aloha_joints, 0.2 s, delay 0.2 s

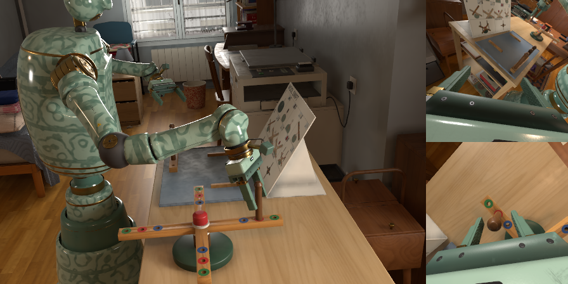R joints 41 55 -12 76 81 -108 -118, 526 -578 929, 27 -17 -95, -55 -83 0, 60. L joints -42 65 29 122 138 -53 126, 355 307 947, 41 -78 -47, -85 -51 11, 110. Torso joints 324. Base. Camera 320 -1533 1486, 10 92 -38, 99 -13 -6
[-0.726, 1.127, 0.514, 2.128, 2.406, -0.930, 2.198, 1.00, 0.713, 0.968, -0.217, 1.328, 1.411, -1.883, -2.056, 0.55, 0.324, 0.000, 0.000, 0.000]

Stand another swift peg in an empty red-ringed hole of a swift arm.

[-0.726, 1.127, 0.514, 2.128, 2.406, -0.930, 2.198, 1.00, 0.767, 0.992, -0.224, 1.352, 1.478, -1.973, -2.004, 0.55, 0.324, 0.000, 0.000, 0.000]
